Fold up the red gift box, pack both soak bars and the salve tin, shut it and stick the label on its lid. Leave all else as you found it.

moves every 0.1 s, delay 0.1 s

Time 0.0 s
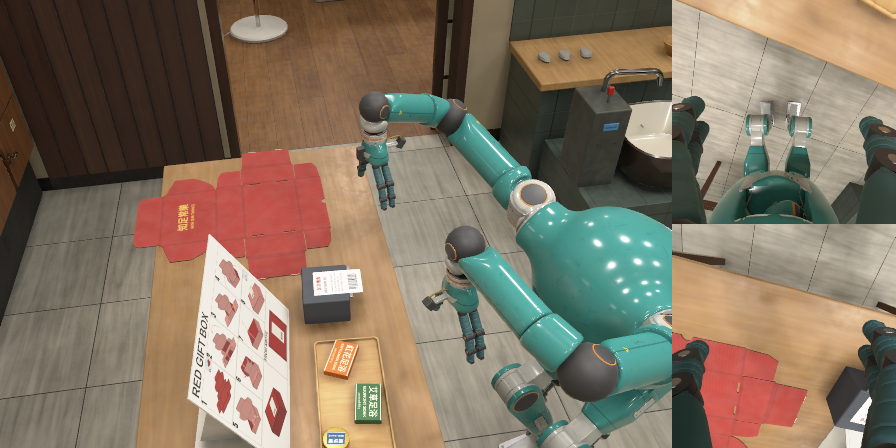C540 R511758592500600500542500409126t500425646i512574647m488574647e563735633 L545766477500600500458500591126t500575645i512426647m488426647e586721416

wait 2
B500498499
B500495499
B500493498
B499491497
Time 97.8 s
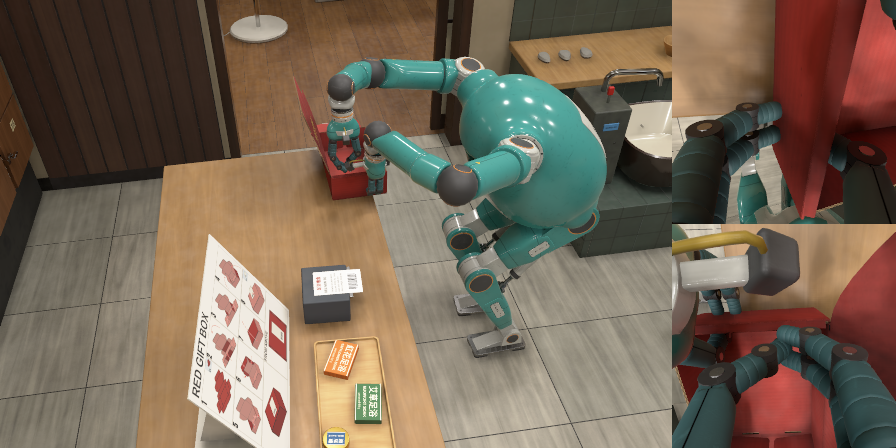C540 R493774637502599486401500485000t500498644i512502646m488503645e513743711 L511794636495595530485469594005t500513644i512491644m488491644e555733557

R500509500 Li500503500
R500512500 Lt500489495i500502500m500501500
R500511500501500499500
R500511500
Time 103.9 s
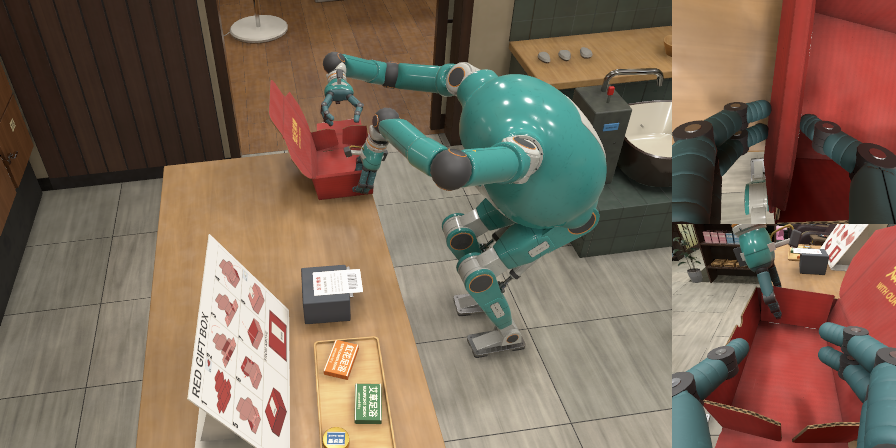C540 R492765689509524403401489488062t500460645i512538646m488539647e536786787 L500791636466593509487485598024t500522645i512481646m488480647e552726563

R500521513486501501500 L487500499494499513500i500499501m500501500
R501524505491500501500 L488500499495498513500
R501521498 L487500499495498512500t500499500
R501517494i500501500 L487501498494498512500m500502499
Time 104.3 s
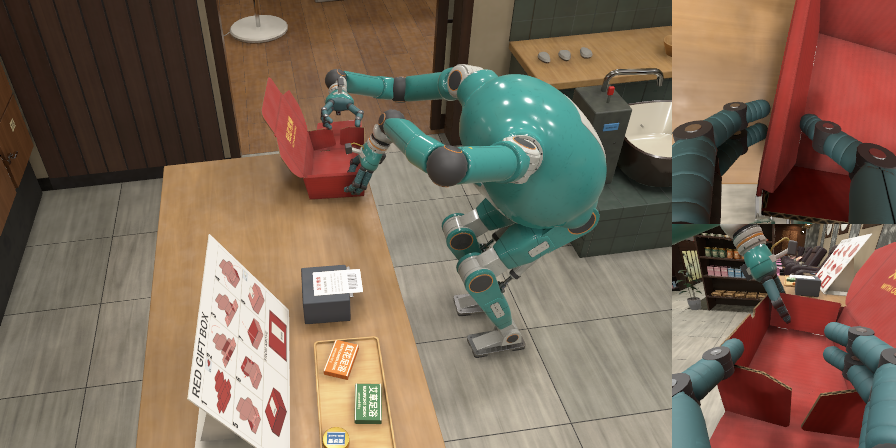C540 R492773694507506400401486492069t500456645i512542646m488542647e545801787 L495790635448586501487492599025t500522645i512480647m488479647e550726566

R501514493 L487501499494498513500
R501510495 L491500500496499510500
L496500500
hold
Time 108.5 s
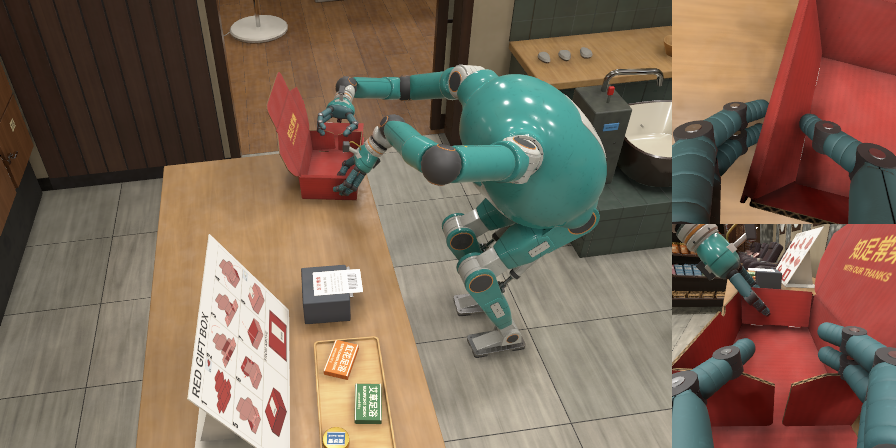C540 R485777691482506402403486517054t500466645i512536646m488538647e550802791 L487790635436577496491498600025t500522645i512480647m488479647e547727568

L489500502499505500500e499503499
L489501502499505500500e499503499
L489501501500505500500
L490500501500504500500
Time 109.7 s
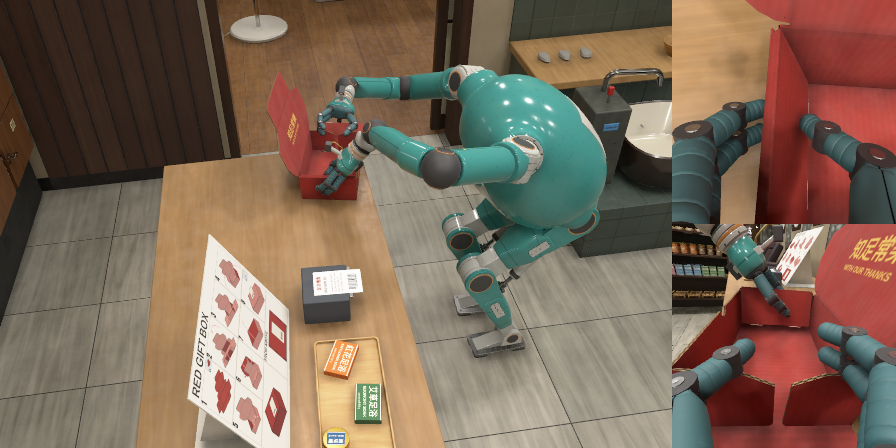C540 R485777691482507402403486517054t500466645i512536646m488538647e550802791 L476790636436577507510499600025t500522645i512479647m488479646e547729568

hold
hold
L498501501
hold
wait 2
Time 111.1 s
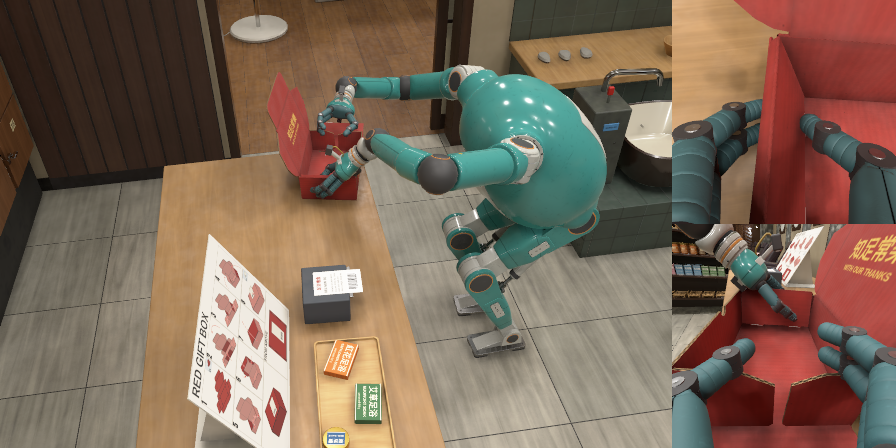C540 R485777691482507402403486517054t500466645i512536646m488538647e550802791 L472793637427568507510500600025t500522645i512479647m488479647e545732567

hold
hold
L499503500
L499504500
L499505500i500502499
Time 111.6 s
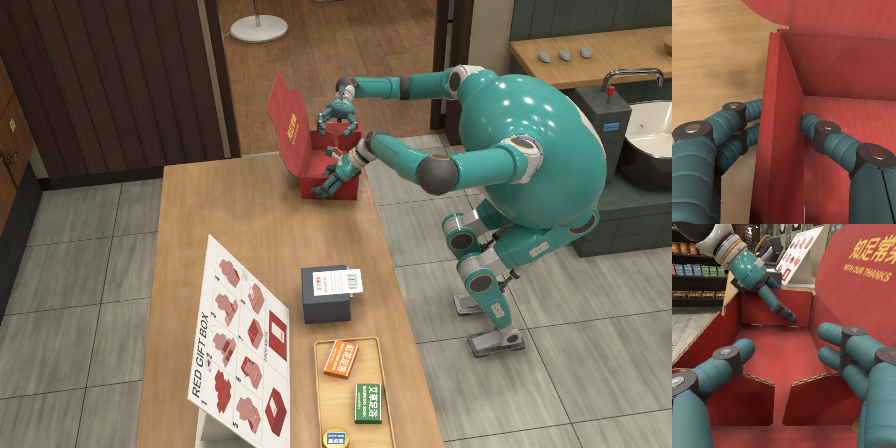C540 R485777691482507402403486517054t500466645i512536646m488538647e550802791 L473794636427568508510499600025t500522645i512479647m488479647e545733567

L499506500
hold
L499505500i500501500
hold
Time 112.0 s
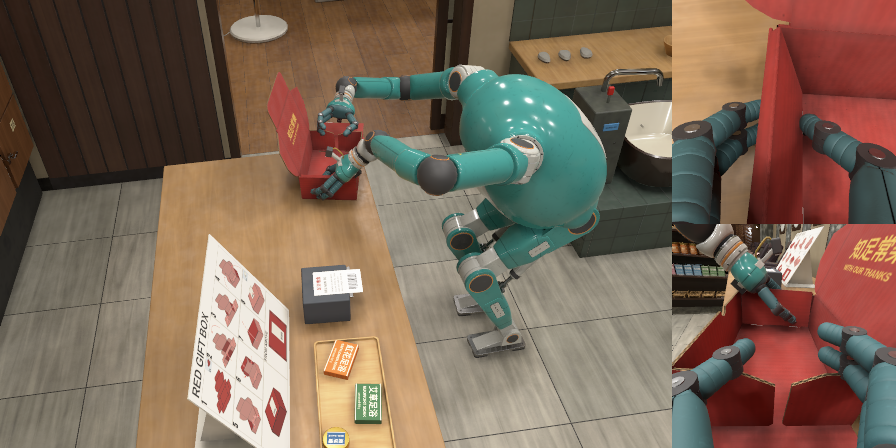C540 R485777691482507402403486517054t500466645i512536646m488538647e550802791 L473794637428569507510500600025t500522645i512480647m488479647e545733567

hold
L499501500m500501500
L499499499t500499500m500502500
L498499499t500494498i500506498m500506498
L498499498t500489496i500510497m500510497
Lt500487496i500511497m500510497
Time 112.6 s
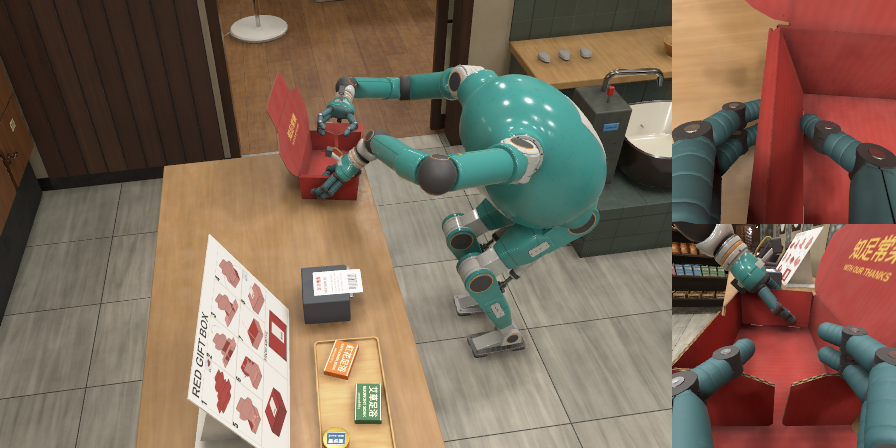C540 R485777691482506402403486517054t500466645i512536646m488538647e550802791 L473794636428569507510500600025t500522645i512480647m488480647e545733567

L499500498i500510497m500510497
L499500498i500510497m500510497
L499500497i500511497m500511497e503499497
L499501497t500496499e503499497
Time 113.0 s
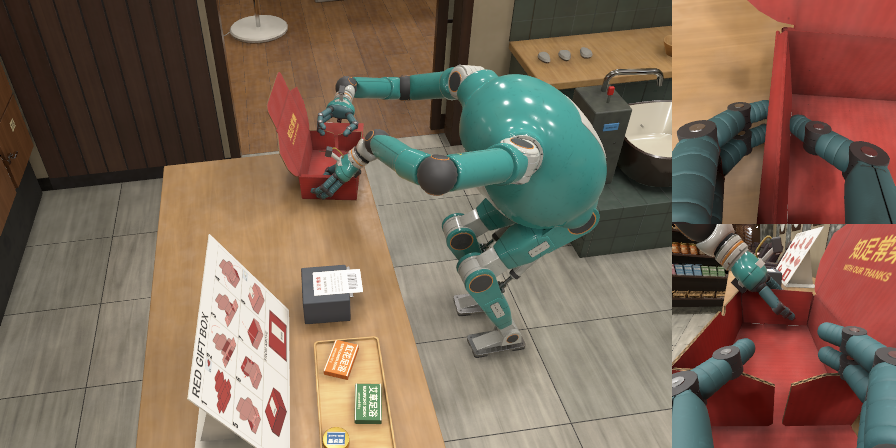C540 R485777691482506402403486517054t500466645i512536646m488538647e550802791 L472794636428569506509500600011t500512643i512484646m488484646e545733567

L499501498t500495499m500510497e503500496
hold
Lt500494498i500508497
Lt500494498m500509497
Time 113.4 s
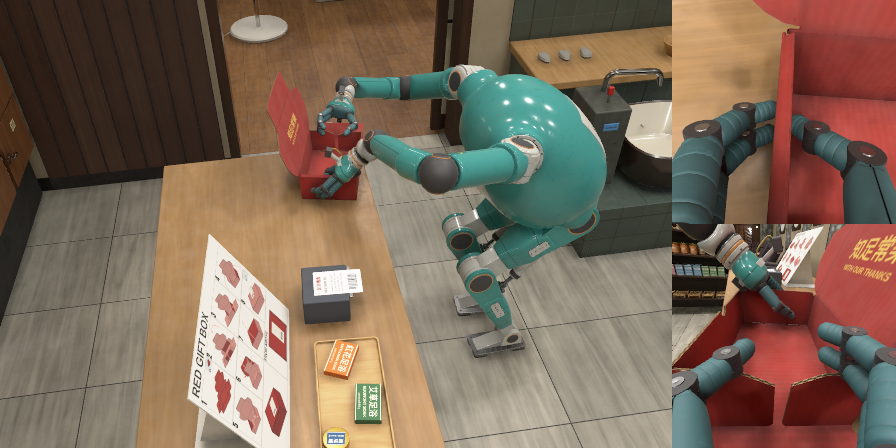C540 R485777691482507402403486517054t500466645i512536646m488538647e550802791 L472794635428569506509500600006t500511643i512488645m488488646e546732567

Lt500494498i500508497
hold
Lt500494498i500509497
Lm500509496
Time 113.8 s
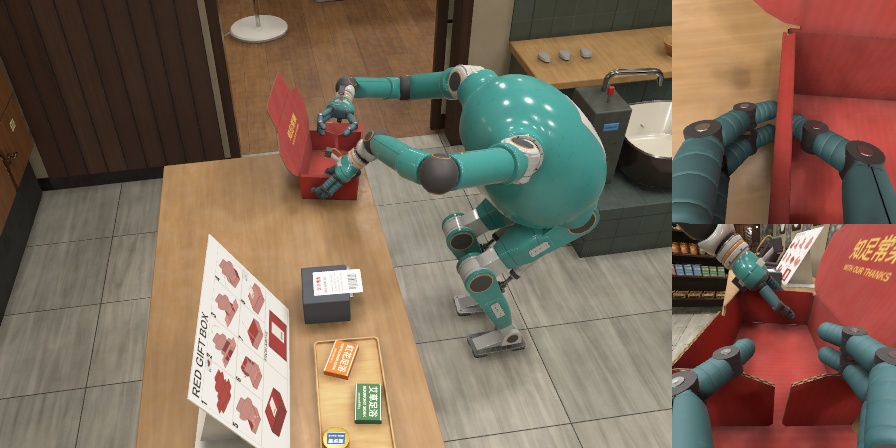C540 R485777691482507402403486517054t500466645i512536646m488538647e550802791 L472794635428569506509500600005t500510643i512488645m488488646e546732567

L499501500m500510496
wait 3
L499504500
L499506500
L499509501
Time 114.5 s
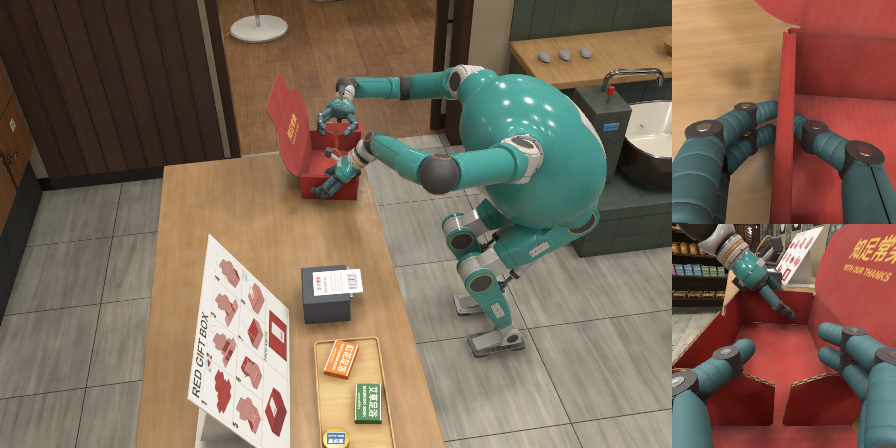C540 R485777691482507402403486517054t500466645i512536646m488538647e550802791 L472794635428569507509500600005t500511644i512489646m488488646e546732567

L499511501
L499512501
Lt500492497i500508497m500508497
L499512501
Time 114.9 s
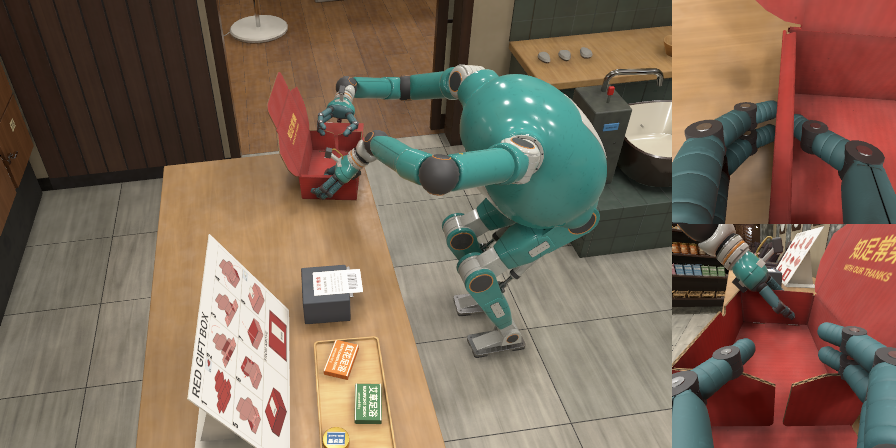C540 R485777691482507402403486517054t500467645i512536646m488538647e550802791 L472794635428569507509500600005t500510643i512489646m488488646e546732567

hold
hold
L499512500
Lt500495498i500507498m500507498
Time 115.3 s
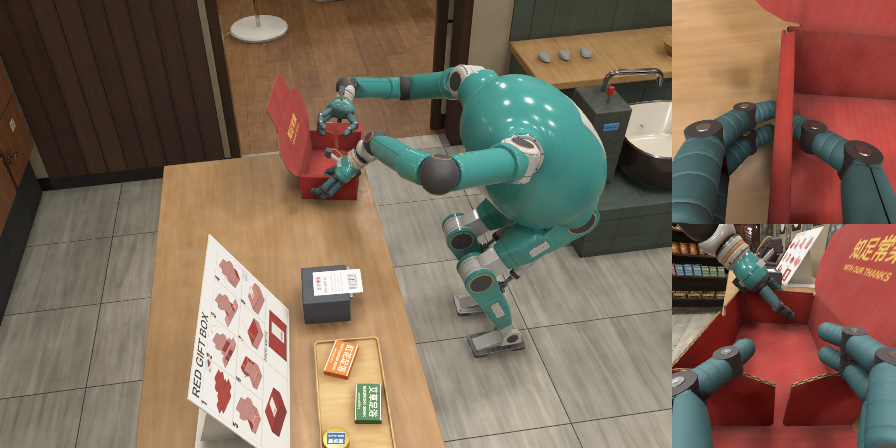C540 R485777691482507402403486517054t500467645i512536646m488538647e550802791 L472794635428569507509500600004t500510643i512488646m488488646e546732567

Lt500497498i500505498m500506498
Lt500498500i500505499m500505499
Lt500499500i500504499m500504499
Lt500499500
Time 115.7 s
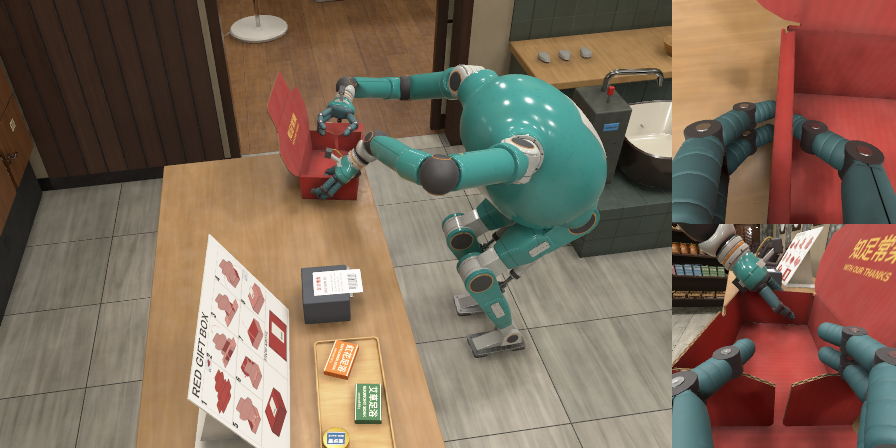C540 R485777691482507402402486517054t500467645i512536646m488538647e550802791 L472794635429570507509500600006t500510644i512488646m488487646e546733567

Li500504499m500504499
Lt500500499
Li500503499m500503499
hold
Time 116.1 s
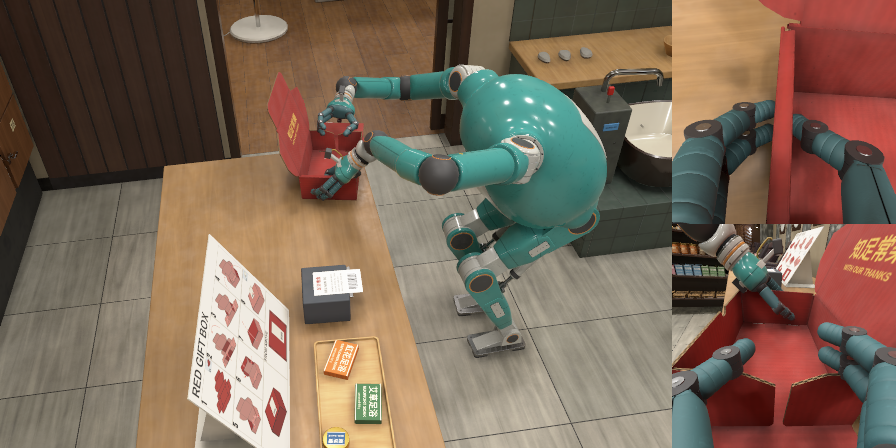C540 R485777691482507402402486517054t500467645i512536646m488538647e550802791 L472794635429570507509500600007t500511644i512487646m488487646e546733567

Lt500500501
hold
hold
Lt500499500
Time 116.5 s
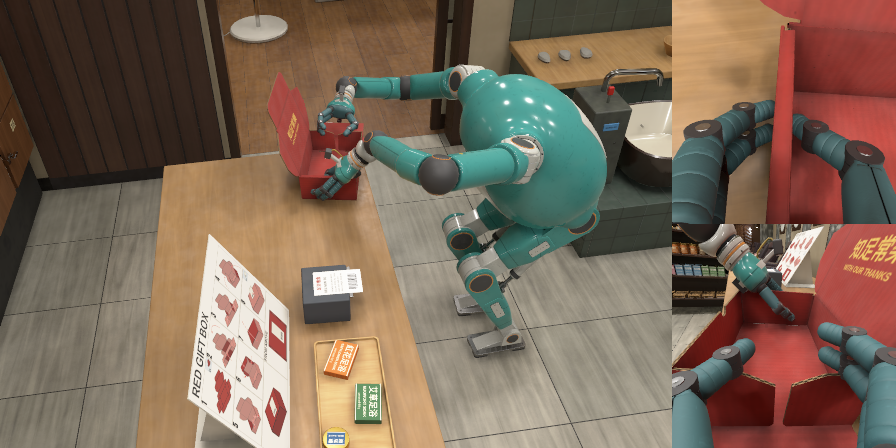C540 R485777691482507402402486517054t500467645i512536646m488538647e550802791 L473795635429570507509500600007t500512644i512487646m488487646e546733567

hold
L499512500
R500510499 L499514500
hold
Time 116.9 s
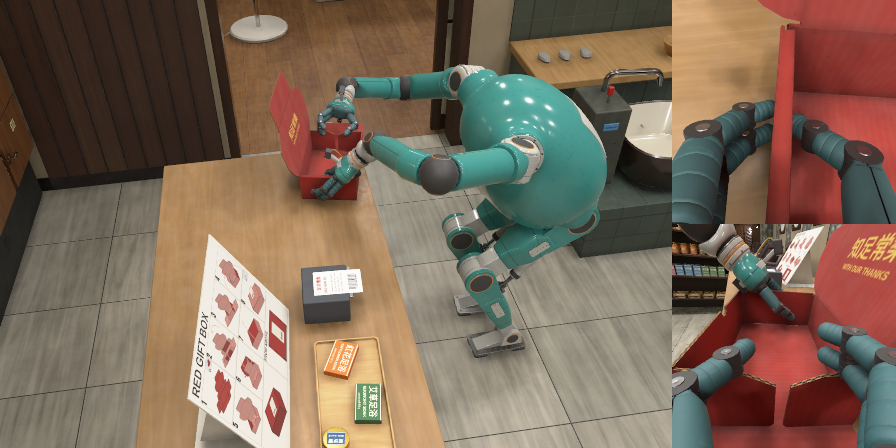C540 R485777691482507402402486517053t500467645i512536646m488537647e550802791 L473795635429570507509500600007t500511644i512487646m488487647e546733567

hold
hold
R500506499 L498508500
R500502499 L498504500t500497498i500506498m500506498
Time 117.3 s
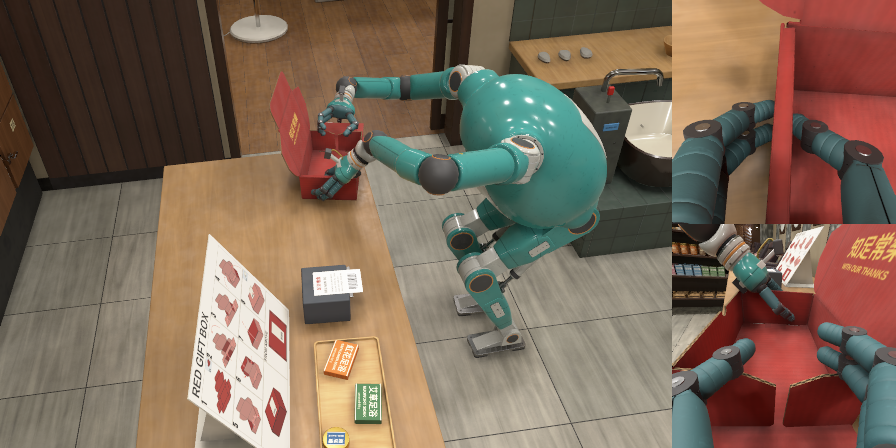C540 R485777691482507402402486517053t500467645i512536646m488537647e550802791 L473795635430571507509500600007t500511644i512487647m488486647e546733567

R500497499 Lt500493496i500509496m500509496
R500494500 L499504500t500492496i500510496m500510496
R501491506t500498501i500501500 L503504499500498504500i500510496m500510496
R502491512t500497500i500503500m500503500 L506504497500495504500t500492497i500509497
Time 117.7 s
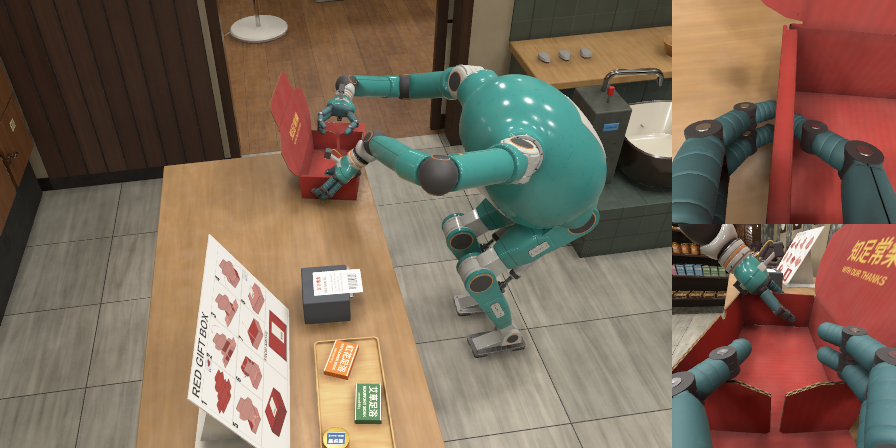C540 R486775691482507402402486516057t500463645i512536646m488537647e549801791 L473795635429570507509500600005t500510644i512489646m488488646e546733567

R504494517t500494500i500505500m500505500 L511504497500493503500t500491496m500509497
R504496520t500496500i500504500m500504500 L515505496500491503500
R504498522t500494500i500506500m500506500 L517505495500490503500e497498506
R504498522i500504500m500504500 L517505496500489503500
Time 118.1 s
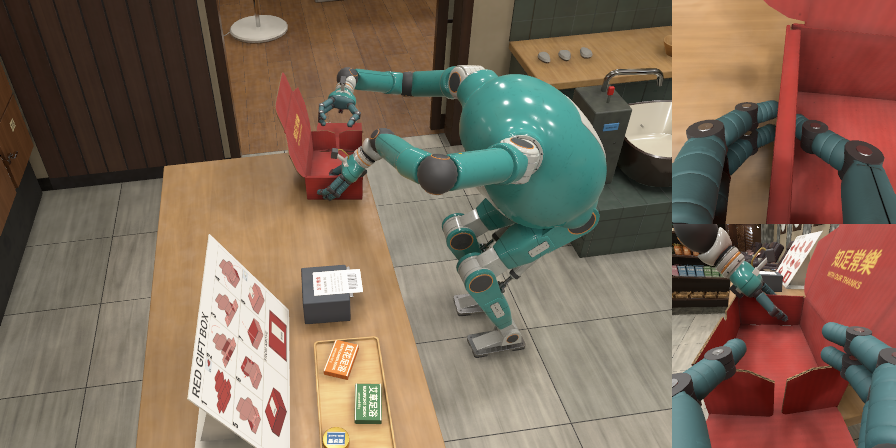C540 R487772699482507402402486517065t500458645i512540646m488540647e553800794 L478794634429570499499500600005t500511644i512489646m488488646e545732567

R504498522t500494500i500507500m500506500 L516505496500489503500
R503498520i500505500 L515505496500490503500
R502499512 L510505497499493503500
Rm500502500
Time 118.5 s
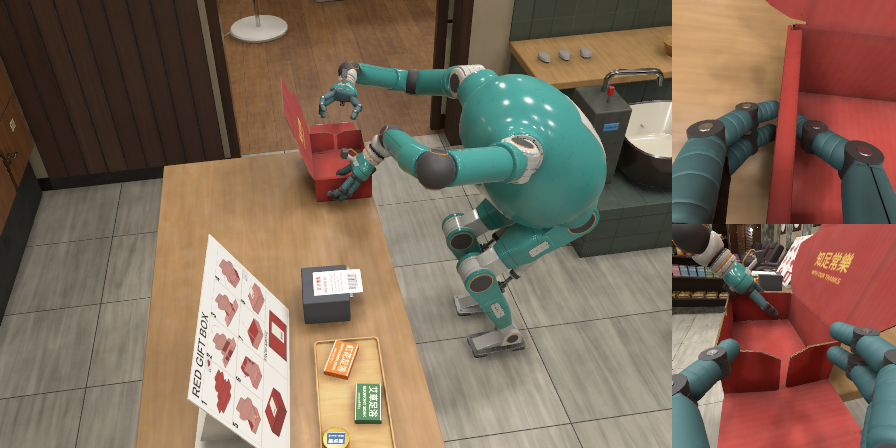C540 R488771708482507402402486517077t500452645i512547647m488546647e558800797 L484794632429570490485499599005t500511644i512490646m488488646e545731569

Rt500499500
hold
R500501501500500498500t500497500i500502500m500503500
R501503509502501490500 L500504499
R503506517505502481500t500496500i500504500m500504500 Lt500492497i500506498m500507498
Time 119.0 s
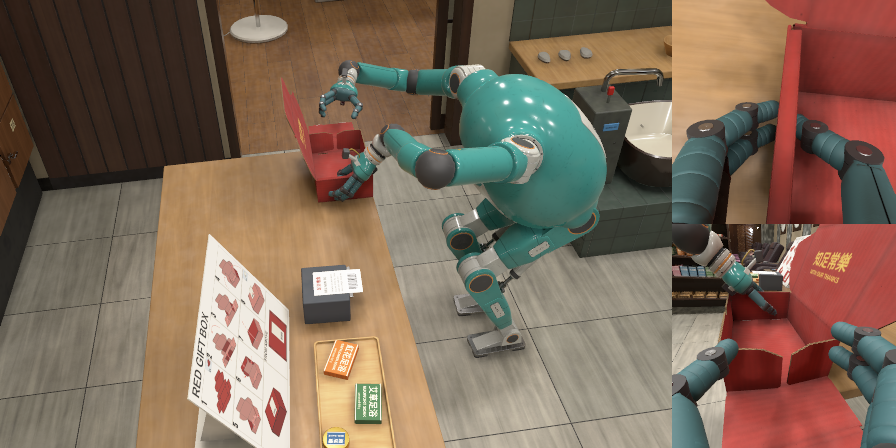C540 R489772708483507402402487516080t500451645i512548647m488548647e558800798 L484794632430570489484499599005t500511644i512490646m488489646e544730570

R504508521506502476500 Lt500497499i500502499m500502499
R504509521506501475500t500497500i500504500m500503500 Lt500501500i500499500m500499500
R504509520505502475500e507471512 L500503500t500502500i500498500m500498500
R505508520503504476500t500499500i500501500m500501500 Lt500500499i500500499m500500499
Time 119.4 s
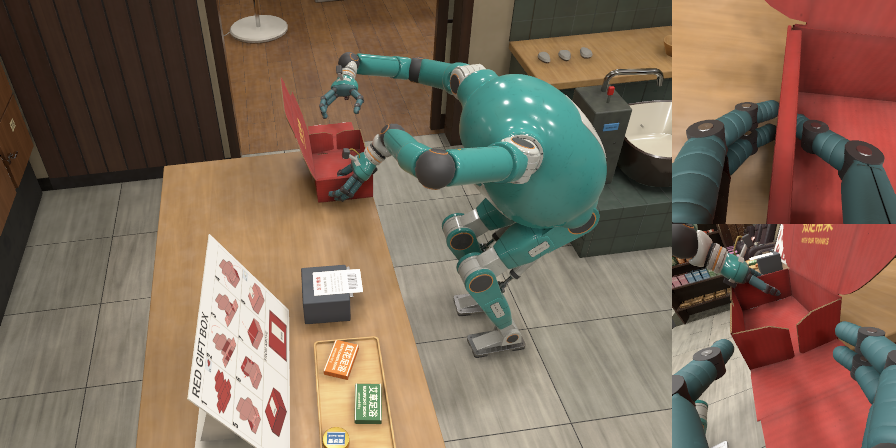C540 R490775716485521403403517518087t500447645i512551647m488551647e561789804 L484794632429570489484499599007t500512644i512489646m488488647e544730570

R507506518500506477500 Lt500500499i500499500m500499500
R509505516497508478500t500502500i500497500m500498500 L500503500t500503500i500496500m500496500
R511505513495511479500t500507500i500496500m500497500e522504506 Lt500510501i500491501m500492501
R512504512493513480500t500504500i500497500e527512505 L501502500t500510501m500492500
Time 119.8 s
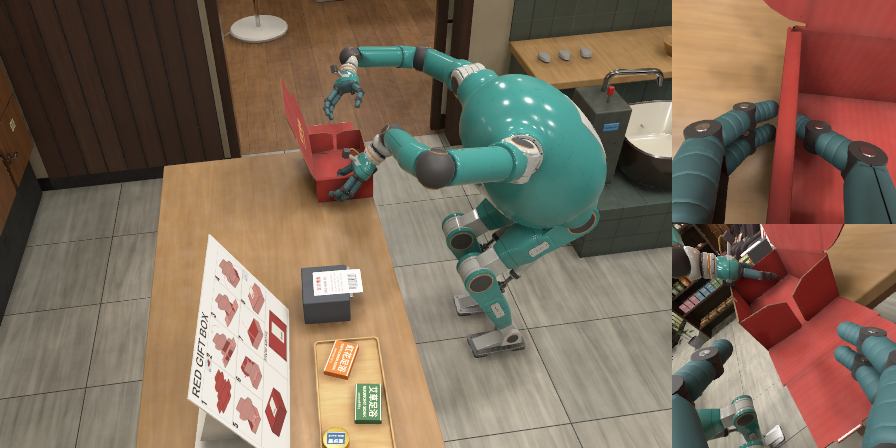C540 R493778724486527405417549526088t500447645i512552647m488552647e567781808 L484794632429570489484499599010t500514644i512487646m488486646e544730570

R512503511492514481500t500505500i500495500m500496500 L501499500t500506501i500494500
R512503511491514481500t500515499i500487500m500488500 L502493500i500497500
R512503511491513481500t500501500i500497500m500496500 L504478500
R512503511492513481500t500499500i500497500m500498500 L507464500
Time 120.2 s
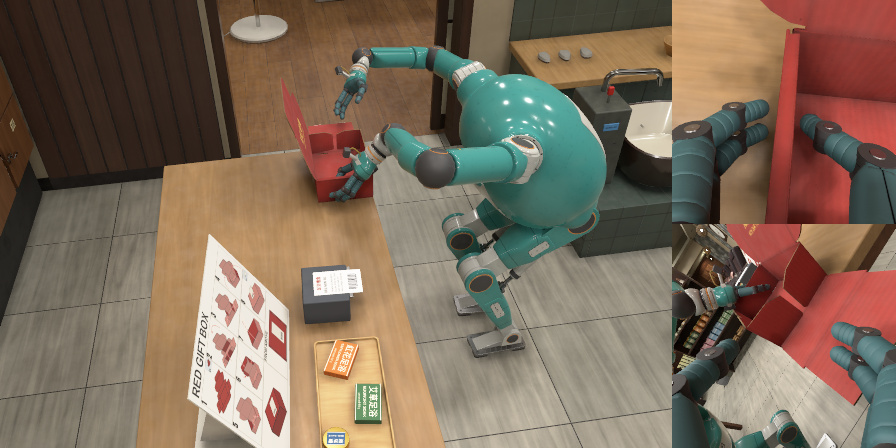C540 R497779729475523406441574534074t500455645i512545647m488547647e580785811 L485793632429569488484500599026t500522645i512479647m488479646e545730570

R512502511492513481500t500496500i500501500m500501500 L508458501500500500500
R512503511492514481500t500496500 L507460503501500497500t500497500i500503500m500503500e510487497
R512503511492514481500t500507499i500492499m500492499 L504474509502502491500t500493498i500505499m500505499e503493502
R512503510492513481500t500504500i500497500m500497500 L501489514503503486500t500497500i500503500m500503500
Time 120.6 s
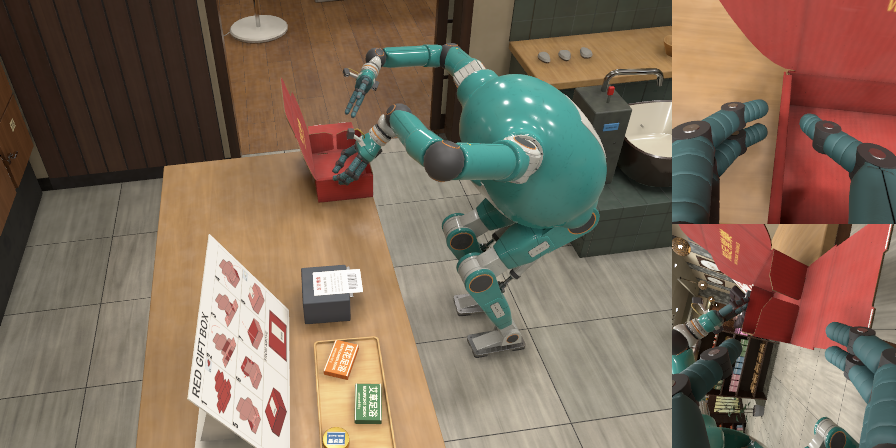C540 R502780734462521410472590533072t500455645i512543647m488544647e593783813 L488777633429570489484499599026t500522645i512479647m488479646e549724568

R512503510491513481500t500505500i500497500m500496500 L500498517504503483500t500497500i500504500m500504500
R511505510491513483500t500508500i500494500m500494500 L500500518505503482500t500496499i500504499m500503499
R509513508492510488500t500501500i500499500m500499500 L499500518505503482500t500485494i500512496m500512496
R505521504493507494500 L499500517505503482500t500497501i500504501m500504501
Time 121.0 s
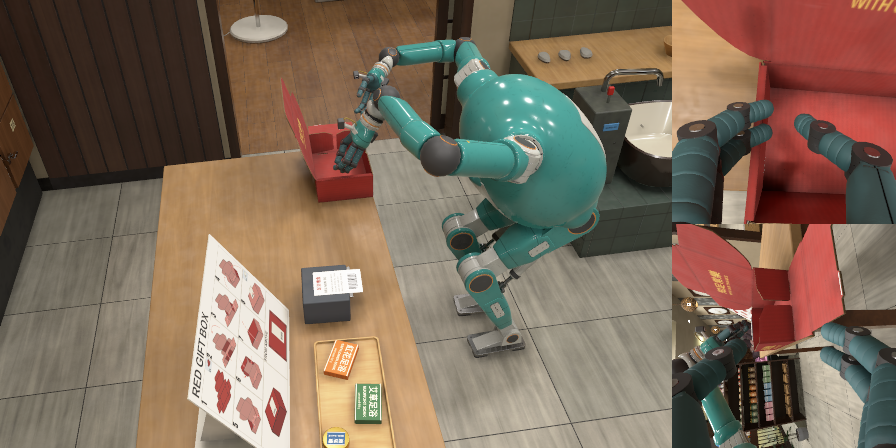C540 R507782739451522416504597523061t500460645i512538646m488539647e605778814 L488774639447585496487496599016t500517645i512484646m488483646e547723572

R500527501493504500500t500498500m500502500 L499502517505504482500t500500502i500502501
R497527498494502503500 L499505517505504484500t500502503i500501502m500500502
R490518491497501503500 L499520513504502487500t500498501i500504500m500504500
R484507485499501501500 L499536508502501492500t500496500i500504500m500505500e490514506
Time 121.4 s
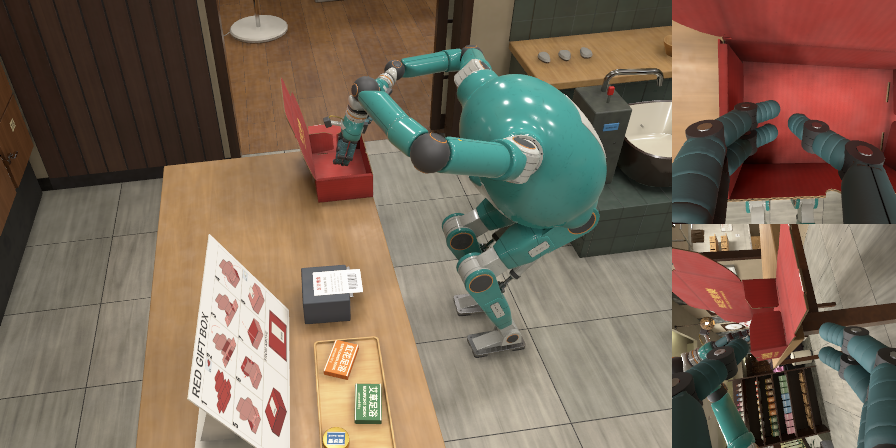C540 R507792740446515417509599513061t500461645i512538646m488538647e610787811 L488775647471595506491491599007t500512645i512489646m488488647e541725579

R481501482 L499545503501501496500t500496500i500505500m500505500
R481500483 L500544501t500496500i500504500m500505500
R482500484 L500536500t500498499i500502499m500502499
R484499486 L500525500t500487494i500510495m500510495
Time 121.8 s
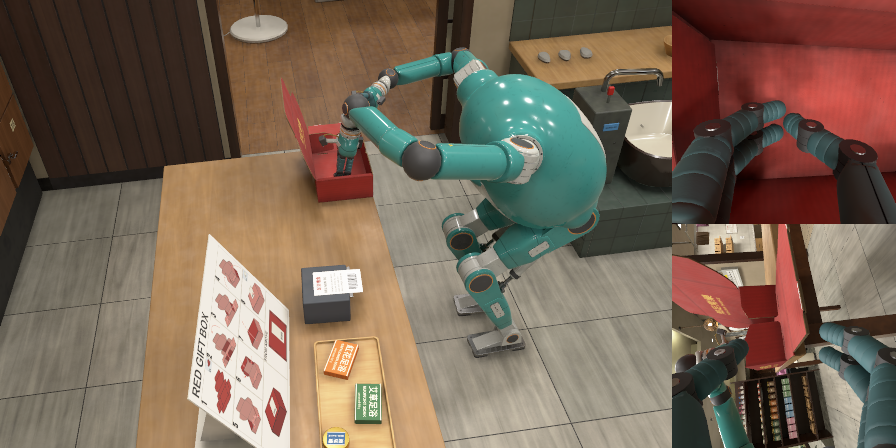C540 R500794733445514418508599511061t500461645i512538646m488538647e600787812 L488792649479597508491489599000t500508645i512494647m488493647e537732580

R491499492 L500513500t500477486i500518490m500519490
R497500497 Lt500474484i500520489m500519491
R499501500 Lt500482489i500514493m500513495
Lt500475482i500520488m500519490
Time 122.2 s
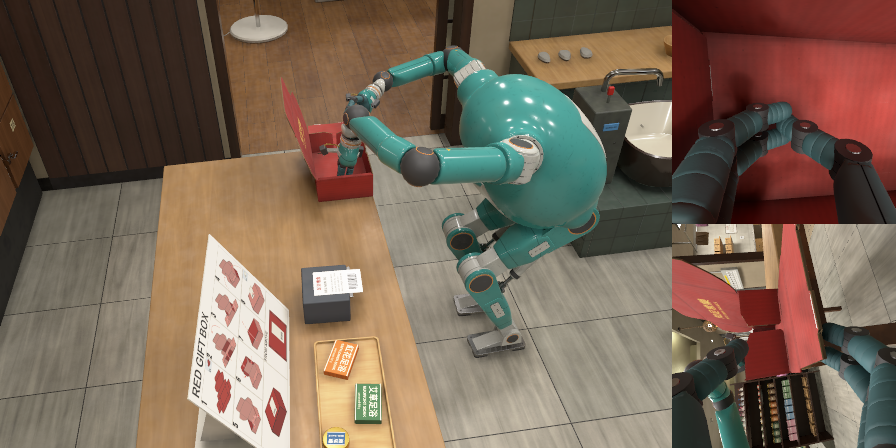C540 R496793729445514418508599511061t500461645i512538646m488538647e594786812 L488798649478597509491489599000t500502643i512499644m488499642e537735579

R499498501 Lt500474481i500521487
R498483504502497499500
R496467506503493498500e487480504 Lt500478483
R494460498504489497500e477482503 Lt500479484i500518489
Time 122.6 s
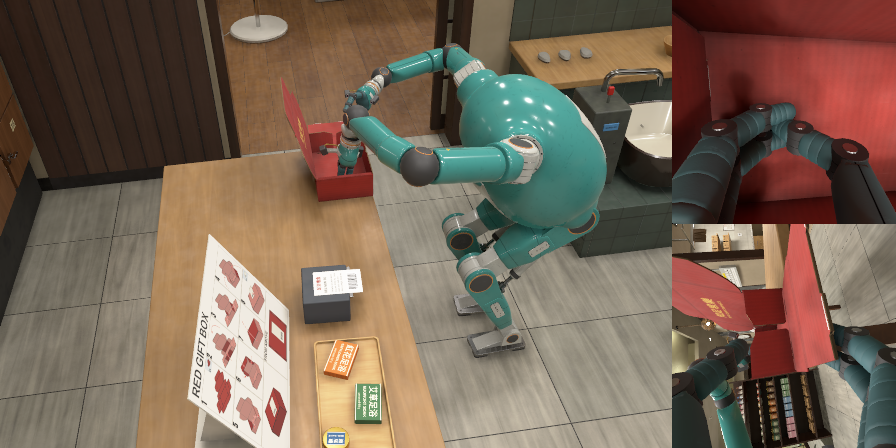C540 R495789730448516416508599514061t500461645i512538646m488539647e593784813 L488798649478597509491489599000t500498641i512501643m488503641e536735579

R492461489503485498500m500499500e465491499
R490465481501483499500e455498494
R490471477499482500500m500497500e452499491
R490475475497482501500
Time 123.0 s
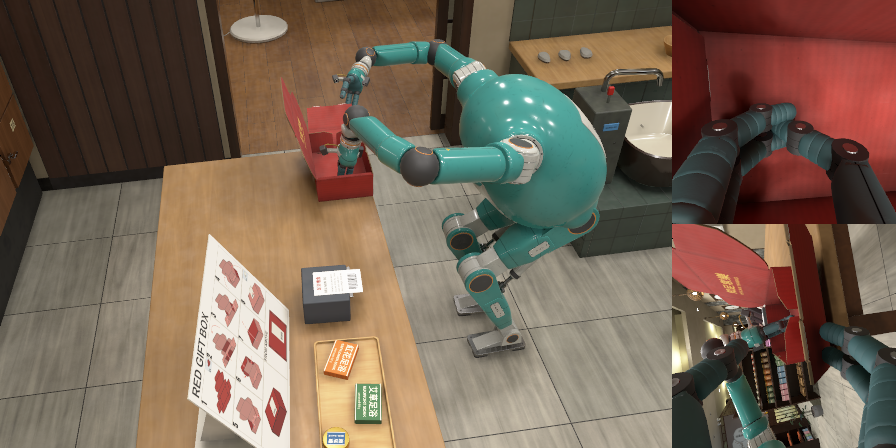C540 R493773724468520407507598519062t500461645i512538646m488540647e579779812 L488798650478597509491489599000t500498640i512502643m488503641e536735579

R490478474494483502500
R490482472490485502500m500496500e457520480
R491487471488487502500e458540472
R494492470486488501500e464547467
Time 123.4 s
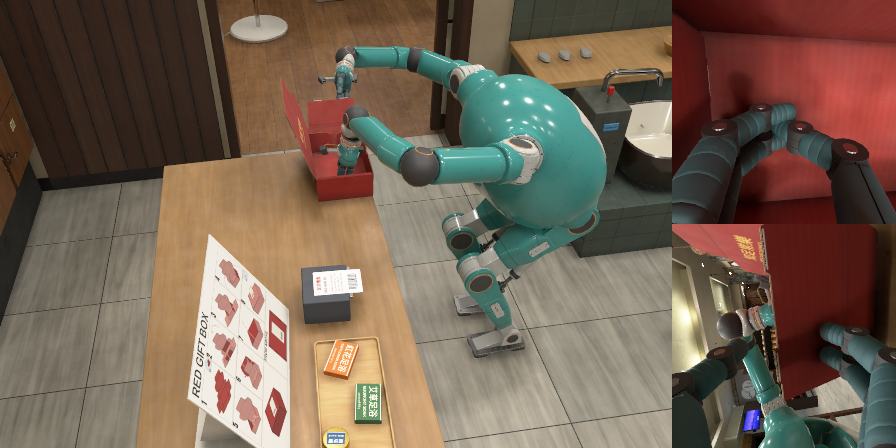C540 R490764712492509401502600509061t500461645i512538646m488539647e560781805 L488798650478597509491489599000t500498640i512502643m488503641e536735579

R496497472486489501500e471545465
R498510478490491501500e481538469
R499523484496493500500e490527478
R499529490501495500500m500501500
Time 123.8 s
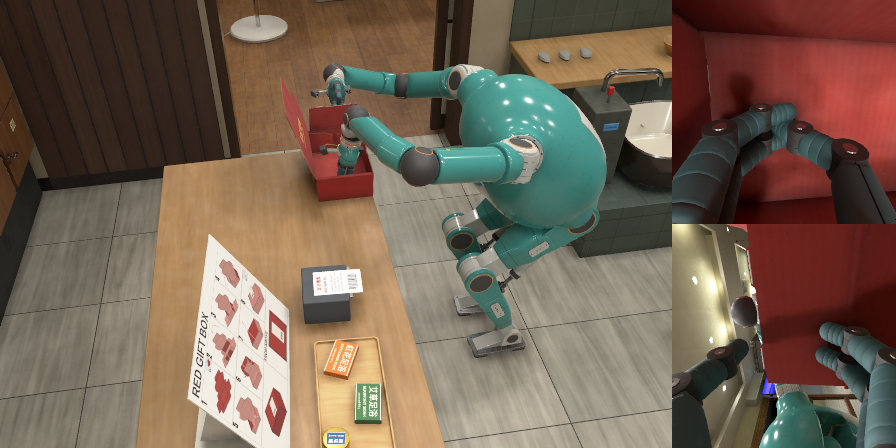C540 R489765702507493400501600493059t500461645i512538646m488535646e547799791 L488798650478597509491489599000t500498640i512502643m488503641e536735579

R500528494503497500500m500502500
R500518497503498500500m500503500
Rm500504500
Ri500503501
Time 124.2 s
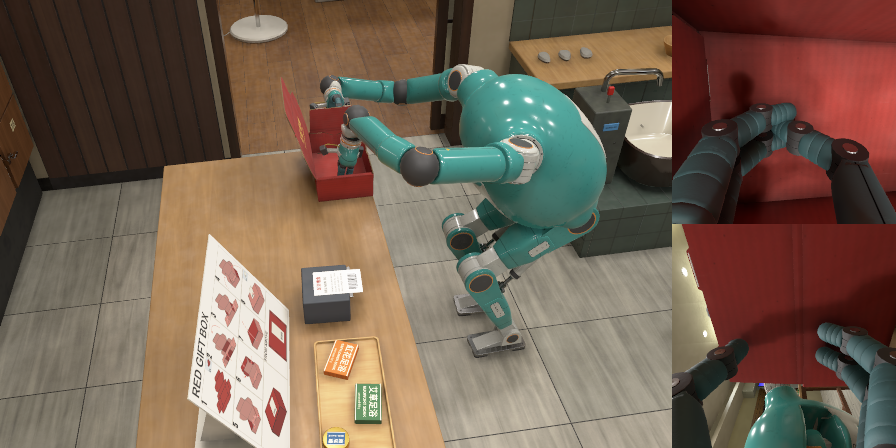C540 R489775700512496401501600496058t500461645i512536646m488536646e546804787 L488798650478597509491489599000t500498640i512502643m488503641e536735579

Rm500504500
Ri500504501 Lt500481487i500516491m500513493
R499500498504500501500 L500505500t500486491i500512494m500509496
R499499496509500501500t500501500i500502501m500500501 L500507500t500489494i500509496m500506498
R499498494514500501500i500503501m500498500 Lt500492496i500507497m500504499
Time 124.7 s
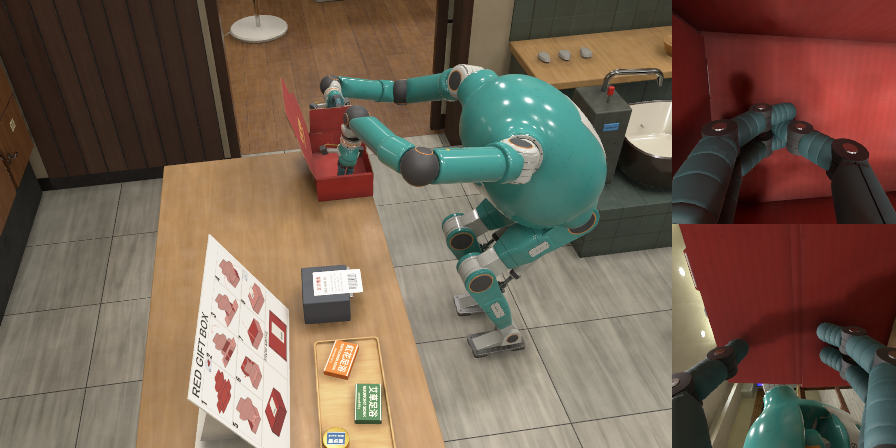C540 R489775700512499401500600499060t500461645i512536646m488539646e546803787 L488798650478597509491489599000t500498640i512501643m488503641e536735579

R499499493518500501500t500502500i500502500m500497500 Lt500494497i500506497m500503500
R499500492520500502500t500505500i500498500m500497500 Li500506497m500502500
R500500492520500502500t500510499i500494500m500494500 Lt500495498i500505498
R500501493519500501500t500513498i500491499m500492499 Lt500496498m500501501
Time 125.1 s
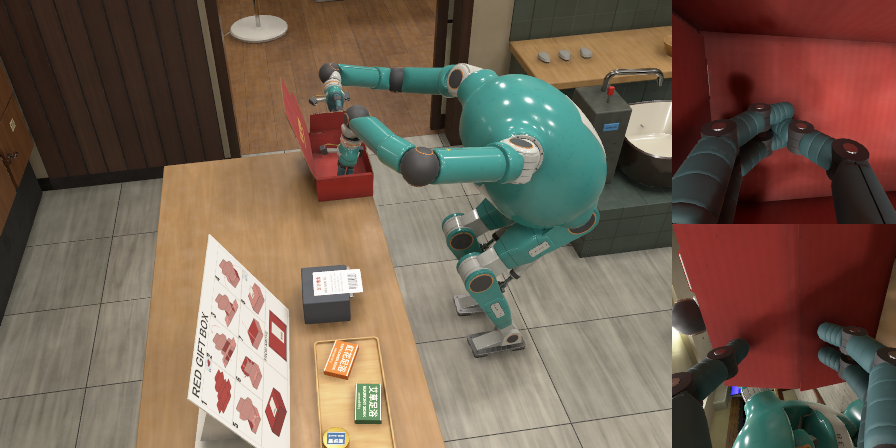C540 R489775697512523403497597523058t500461645i512536646m488537646e541791790 L488798650478597509491489599000t500498641i512500644m488503641e536735579

R499501493519500501500t500510498i500493499 Li500505498
R499501493520500502500t500504500i500496500m500498500 Lt500497499i500505498
R500502493520500502500t500497501i500501501m500502501 Li500504498m500500501
R500504494520500502500t500494502i500504501m500504501
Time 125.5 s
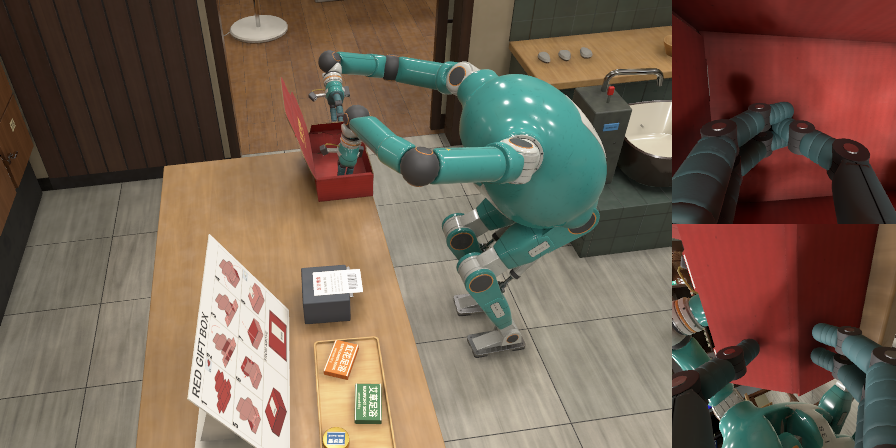C540 R490776695511549414494587549044t500470644i512531646m488531646e535779789 L488798650478597509491489599000t500499641i512500644m488503641e536735579

R499505494520500502500i500503500m500502500
R499505495520500502500t500495501i500501500m500501500
R500505495520500501500t500499500m500499500
R500506496520501502500t500505500i500497500m500497500
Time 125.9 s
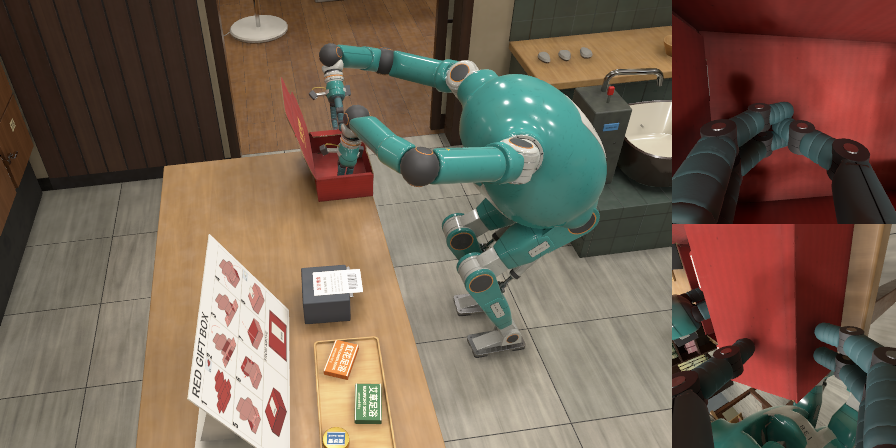C540 R490778693508572431491569572051t500466645i512534646m488534646e528770783 L488798650478597509491489599000t500499641i512500644m488503642e536735579

R500507496520500502500t500509498i500494499m500494499
R499508497520500502500t500512498i500491499m500492499 Lt500497499
R499509497520500501500t500507498i500496499m500496499
R499511498520500502500t500504500i500497500m500497500
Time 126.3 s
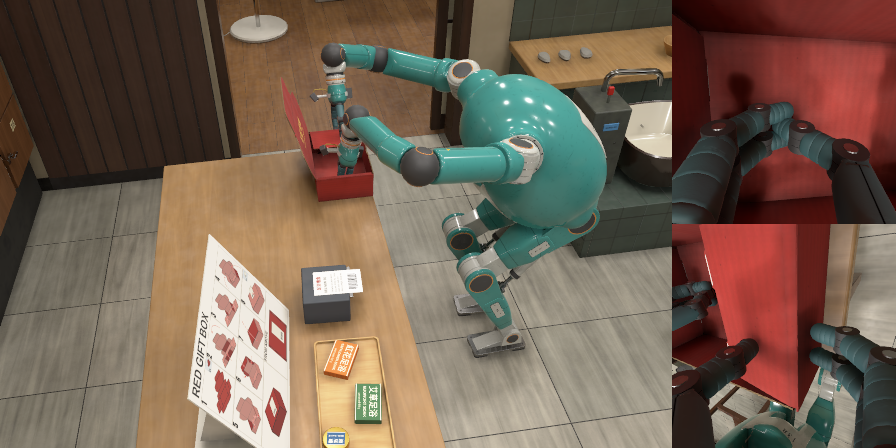C540 R490781691506589455489546588041t500471644i512529646m488529646e522763774 L488798650478597509491489599000t500499641i512500644m488503642e536735579

R499513498520500502500t500497502i500502501m500502501e488483479
R499515498520500501500t500495502m500502501e491477481
R499515498519500501500t500497502i500498501m500499501e492476480
R499514500517500502500t500504500i500498500m500498500e494479482
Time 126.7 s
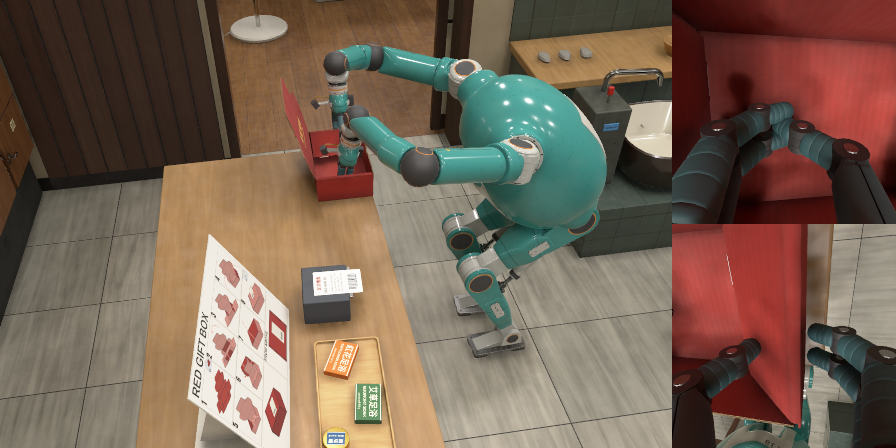C540 R490786691502598482488518598041t500470645i512528646m488528646e517756765 L488798650478597509491489599000t500499641i512500644m488503642e536735579

R500512502514500502500t500508498i500496499m500496499e496483486
R499508503508500501500e499489494
R499505504t500506498i500497499m500496499e501494500
R499502504t500504500e503498506
